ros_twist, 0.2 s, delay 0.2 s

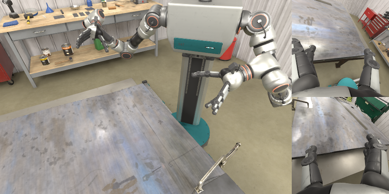R 375 -512 1129, 85 36 -38, 49 -79 37, 126, tips 0 -75 145, 23 74 147, 0 74 147, -23 74 147. L 508 82 1084, 40 -84 -38, -80 -52 30, 126, tips 0 76 145, 23 -101 131, 0 -74 147, -23 -101 131. Base. Camera 1096 94 1508, -71 -30 -64, -37 93 -4

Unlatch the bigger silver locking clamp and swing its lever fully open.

right_twist: {linear: {x: 0.000, y: 0.000, z: 0.000}, angular: {x: 0.00, y: 0.00, z: 0.00}}
right_gripper: {position: 0.126}
right_thumb: {thumb_x: 0.000, thumb_y: 0.000, thumb_z: 0.000}
right_index: {index_x: 0.000, index_y: 0.000, index_z: 0.000}
right_middle: {middle_x: 0.000, middle_y: 0.000, middle_z: 0.000}
right_ring: {ring_x: 0.000, ring_y: 0.000, ring_z: 0.000}
left_twist: {linear: {x: 0.022, y: 0.123, z: -0.104}, angular: {x: 0.22, y: 0.08, z: 0.40}}
left_gripper: {position: 0.126}
left_thumb: {thumb_x: 0.000, thumb_y: 0.000, thumb_z: 0.000}
left_index: {index_x: 0.000, index_y: 0.000, index_z: 0.000}
left_middle: {middle_x: 0.000, middle_y: 0.000, middle_z: 0.000}
left_ring: {ring_x: 0.000, ring_y: 0.000, ring_z: 0.000}
cmd_vel: {linear: {x: 0.000, y: 0.000}, angular: {z: 0.00}}
